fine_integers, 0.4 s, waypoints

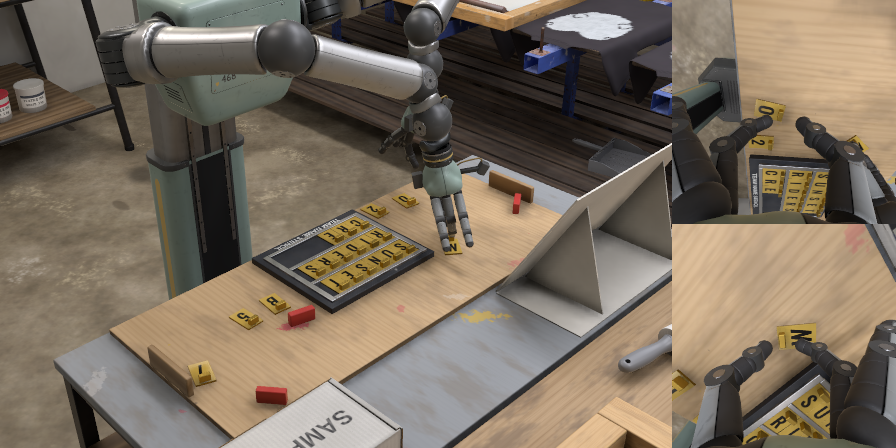R 543 177 54, 14 11 -98, 78 -62 5, 26, tips 0 -23 145, 23 100 131, 0 21 146, -23 102 129. L 385 266 103, 0 1 -100, 100 2 0, 26, tips 0 23 145, 23 -102 129, 0 -21 146, -23 -102 129. Base. Camera 1558 -1018 987, -65 57 -51, 67 74 -3
54334,17684,5424,-27848,-13556,-2718,2605,0,-2278,14520,2303,10047,13112,0,2097,14645,-2303,10234,12890,38488,26559,10316,-21963,-22358,-95,2616,0,2300,14496,2303,-10226,12927,0,-2085,14646,-2303,-10194,12904,0,0,0

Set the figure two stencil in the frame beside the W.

54173,17774,3840,-27831,-13552,-2887,1451,0,-1678,14520,2303,10302,12854,0,1597,14645,-2303,10241,12882,38370,26165,10321,-21968,-22362,-93,2661,0,2340,14525,2303,-10224,12959,0,-2034,14636,-2303,-10202,12894,0,39,0
